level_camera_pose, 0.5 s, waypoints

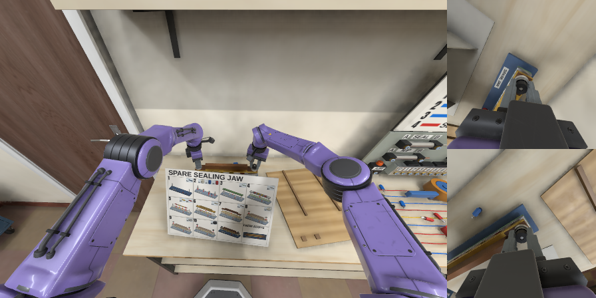R 165 605 508, 0 100 0, 91 0 -41, 24. L -135 605 518, 0 100 0, -30 0 95, 24. Base. Camera 706, 0 69 72, 100 0 0
R541651377500600500591500459024 L466651379500600500470500595024 B500500500

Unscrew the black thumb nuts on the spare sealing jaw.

R541651377500600500597500476014 L466651379500600500455500589014
